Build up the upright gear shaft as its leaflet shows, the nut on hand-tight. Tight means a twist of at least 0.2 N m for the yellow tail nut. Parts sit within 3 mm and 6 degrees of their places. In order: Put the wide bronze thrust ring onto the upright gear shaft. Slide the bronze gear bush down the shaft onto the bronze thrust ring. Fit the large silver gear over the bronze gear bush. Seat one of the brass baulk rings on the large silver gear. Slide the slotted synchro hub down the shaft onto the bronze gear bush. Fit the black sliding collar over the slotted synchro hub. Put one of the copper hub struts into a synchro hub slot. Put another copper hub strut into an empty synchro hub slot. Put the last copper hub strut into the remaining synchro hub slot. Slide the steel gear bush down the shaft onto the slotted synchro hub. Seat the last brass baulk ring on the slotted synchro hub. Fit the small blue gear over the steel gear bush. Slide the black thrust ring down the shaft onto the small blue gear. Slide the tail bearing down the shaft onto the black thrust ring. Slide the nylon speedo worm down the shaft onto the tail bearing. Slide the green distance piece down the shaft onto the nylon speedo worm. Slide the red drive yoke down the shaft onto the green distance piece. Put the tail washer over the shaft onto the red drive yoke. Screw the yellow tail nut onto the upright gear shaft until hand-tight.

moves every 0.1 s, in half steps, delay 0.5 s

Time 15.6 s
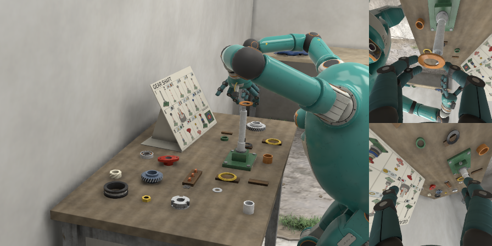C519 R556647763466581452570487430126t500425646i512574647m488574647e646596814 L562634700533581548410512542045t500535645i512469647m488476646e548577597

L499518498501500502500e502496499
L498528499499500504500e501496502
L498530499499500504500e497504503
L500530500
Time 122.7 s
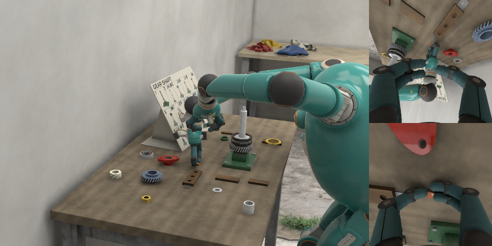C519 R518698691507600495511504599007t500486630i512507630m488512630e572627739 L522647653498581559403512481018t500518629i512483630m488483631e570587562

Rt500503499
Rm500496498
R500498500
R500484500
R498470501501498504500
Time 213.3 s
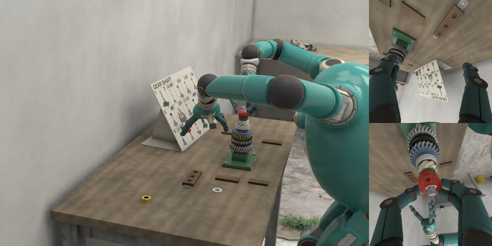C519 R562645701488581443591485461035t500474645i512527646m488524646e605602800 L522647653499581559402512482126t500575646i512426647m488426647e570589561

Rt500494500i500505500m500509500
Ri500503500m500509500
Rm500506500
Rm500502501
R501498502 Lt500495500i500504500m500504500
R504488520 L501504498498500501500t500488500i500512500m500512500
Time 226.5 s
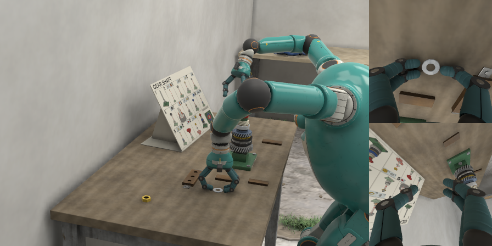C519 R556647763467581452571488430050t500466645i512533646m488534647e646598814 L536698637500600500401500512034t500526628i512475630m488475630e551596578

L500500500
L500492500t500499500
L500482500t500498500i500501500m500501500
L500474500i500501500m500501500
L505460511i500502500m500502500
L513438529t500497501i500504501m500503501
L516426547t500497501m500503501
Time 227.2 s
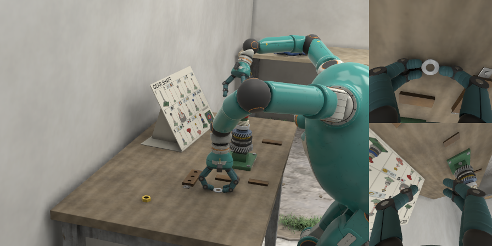C519 R556647763467581452571488430050t500466645i512533646m488534647e646598814 L536697637500600500401500512029t500523628i512478629m488477629e552596578

L522428558t500497501i500504501m500504501e491464532
L525432563t500500499i500501500m500501500
L517458541t500502500
L506488513t500499500i500501500m500501500
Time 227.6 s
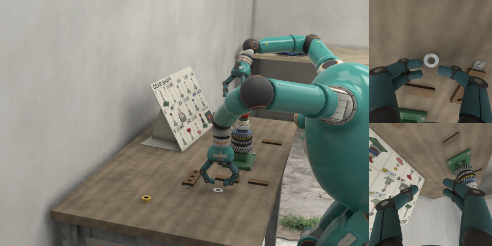C519 R556647763467581452571488430050t500466645i512533646m488534647e646598814 L536690639500600500401500512026t500522628i512479629m488479629e553594576

Lt500501500i500500501m500500501
Lt500499500i500501500m500501500
L494508487t500501500i500499500m500499500
L488516468t500505501i500494500m500495500
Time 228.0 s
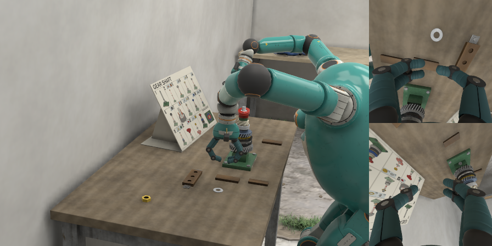C519 R556647763467581452571488430050t500466645i512533646m488534647e646598814 L541674651500600500401500512020t500519629i512482630m488482630e552586582

L480532448t500510501i500490500m500490500
L473546433t500510501i500490500m500490500
L479552444i500493500
L488550468t500503500
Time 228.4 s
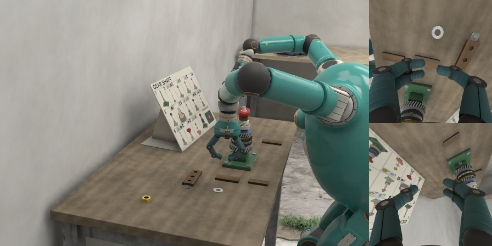C519 R556647763467581452571488430050t500466645i512533646m488534647e646598814 L541674651500600500401500512020t500520629i512483631m488482631e551586583

L495534489
L499514498
L500502500
hold
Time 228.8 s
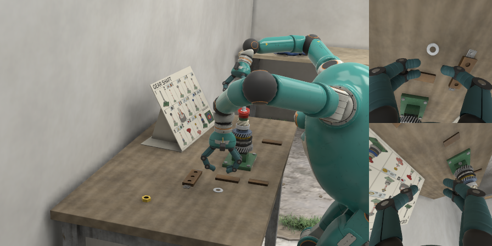C519 R556647763467581452571488430050t500466645i512533646m488534647e646598814 L537682639500600500401500512038t500529630i512474631m488473631e555590576

Lt500499500
L500510500
L500522500t500498500i500501500m500502500e492502509
L500532500
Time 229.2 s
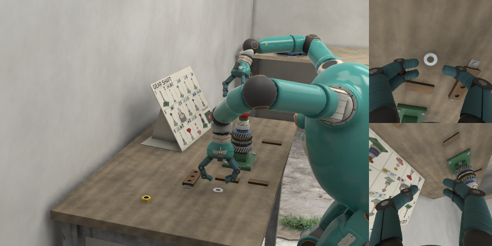C519 R556647763467581452571488430050t500466645i512533646m488534647e646598814 L536688637500600500401500512042t500530630i512471631m488471631e555593574

L500536500t500498500i500502500
L499532498t500498499
L500524500t500500499
L500514500t500499499i500501499m500501499
Lt500500501i500501500m500501500
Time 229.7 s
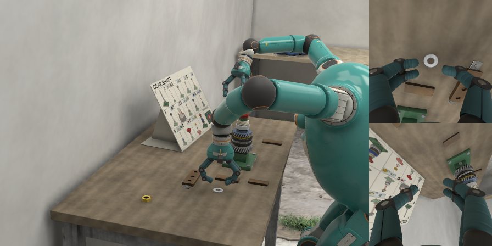C519 R556647763467581452571488430050t500466645i512533646m488534647e646598814 L536691637500600500401500512041t500529630i512471631m488471631e554593575

Lt500500501
Lt500499501i500501501m500501501
Lt500491501i500505501m500509501
Lt500496501
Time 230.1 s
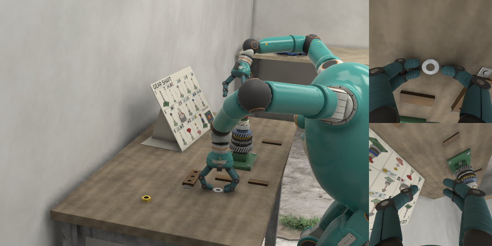C519 R556647763467581452571488430050t500466645i512533646m488534647e646598814 L536697637500600500401500512037t500527629i512473631m488473631e552596577

L499506498500500500500t500497500i500505500m500505500
Lt500504500i500505500m500500501
Li500505500
Lt500502500i500500501m500501500
Lt500497499i500502499m500503499
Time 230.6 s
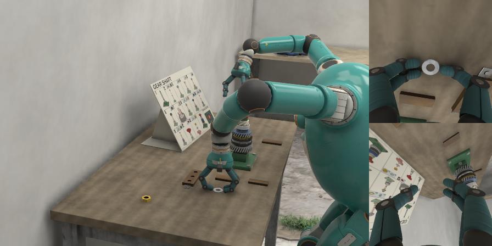C519 R556647763467581452571488430050t500466645i512533646m488534647e646598814 L536697637500600500401500512030t500524629i512476630m488477630e552596577

hold
L499504498m500503500
Lt500497500
hold
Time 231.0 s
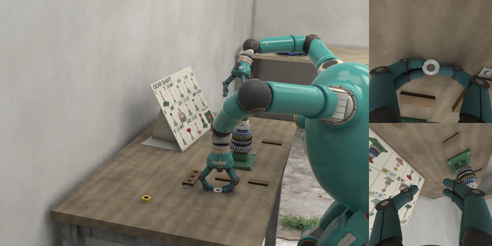C519 R556647763467581452571488430050t500466645i512533646m488534647e646598814 L536697637500600501401500512027t500525629i512481630m488479630e552596577

Li500503500m500503500
hold
L499500498
L499492498
L500482500
L501474502
L507456515
L514434533e504468507
L519424549e497462524
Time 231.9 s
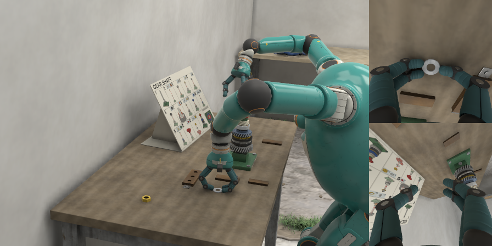C519 R556647763467581452571488430050t500466645i512533646m488534647e646598814 L536697637500600500401500512026t500524629i512480631m488481630e552596577

L523426562
L527430567
L527432567
L525430568
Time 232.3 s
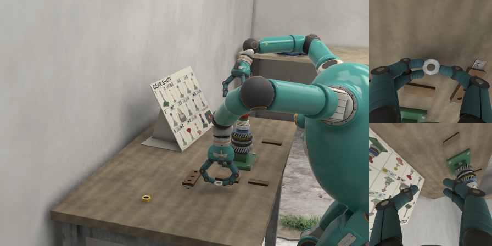C519 R556647763467581452571488430050t500466645i512533646m488534647e646598814 L537689639500600500401500512026t500524629i512481631m488481631e553594576

L527430567
L526432565e493460554
L527432567e496458557
L527430567e499460559
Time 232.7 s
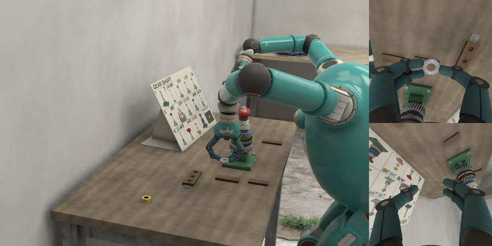C519 R556647763467581452571488430050t500466645i512533646m488534647e646598814 L542673652500600500401500512026t500524629i512481631m488481631e552586582

L527430567e501462560
L525432568
L525436570
L529448577
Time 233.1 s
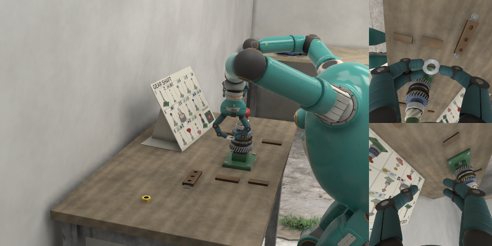C519 R556647763467581452571488430050t500466645i512533646m488534647e646598814 L548657667500600500401500512026t500524629i512481631m488481631e549578594

L533466582
L528488573
L522504558
L512506532500500500500e507494536
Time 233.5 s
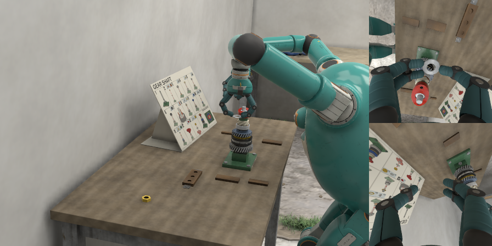C519 R556647763467581452571488430050t500466645i512533646m488534647e646598814 L554642682500600500401500512026t500524629i512481631m488481631e550569607

L505504511
hold
hold
L498510501503500503500
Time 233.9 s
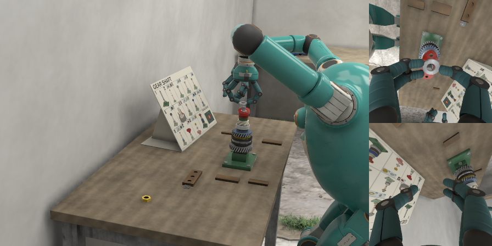C519 R556647763467581452571488430050t500466645i512533646m488534647e646598814 L561636698500600500401500512026t500524629i512481631m488481631e550565624

L498520501506500505500
L500524500503500503500
L500522500
L500520500
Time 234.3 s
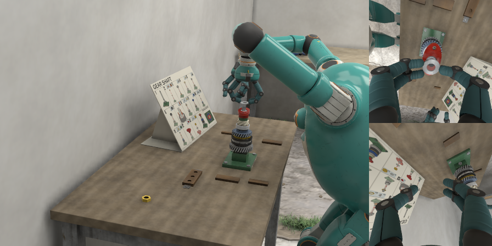C519 R556647763467581452571488431050t500466645i512533646m488534647e646599814 L562637701500600500401500512026t500524629i512481631m488481631e551564628

L498518501
L500512500
hold
hold
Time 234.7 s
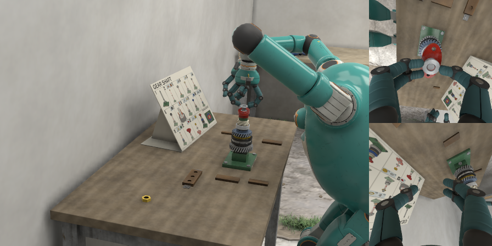C519 R556647763467581452571488430050t500466645i512533646m488534647e646598814 L562641701498600502401498512026t500524629i512481631m488481631e551565628

Li500501499m500502499
Lt500499500i500501500m500501500
Lt500501500i500499500m500499500
Lt500503500i500498500m500498500
